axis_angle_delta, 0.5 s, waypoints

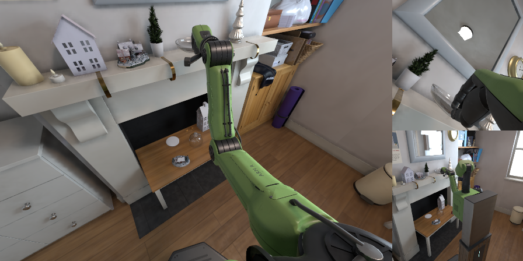R 738 -172 809, 79 -3 -61, 61 0 79, 0, tips 14 38 123, 20 52 125, 4 52 124, -12 55 121. Base. Head -14 45. Camera 130 -20 967, 69 -17 -70, -25 -97 0

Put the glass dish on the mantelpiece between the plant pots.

position: 8.1 2.8 -0.2; rotation: -0.29 0.82 0.49 5.2; thumb: -0.2 2.6 -1.2; index: -0.1 -2.0 -1.1; middle: 0.1 -1.0 -0.6; ring: 0.0 -0.4 -0.2
base: 0.0 0.0 0.0
head: 0.1 -0.1
